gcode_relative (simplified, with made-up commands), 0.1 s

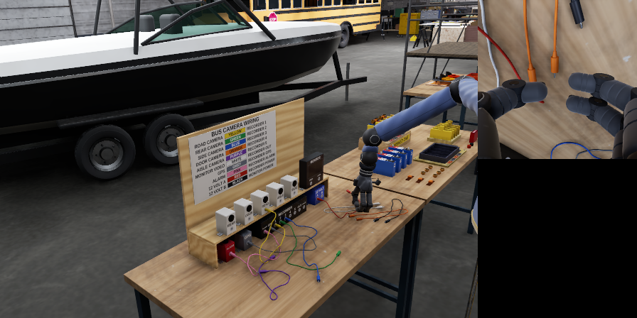R 489 -710 64, 13 9 -99, -38 92 4, 23, tips 0 -23 159, 15 22 160, -15 22 160. Base. Camera 553 1134 1012, 26 -90 -35, -97 -26 -5

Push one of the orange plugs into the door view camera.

G91 G1 X-3.4 Y-1.5 Z-7.1 A0.0 B0.0 C0.5 S22.8
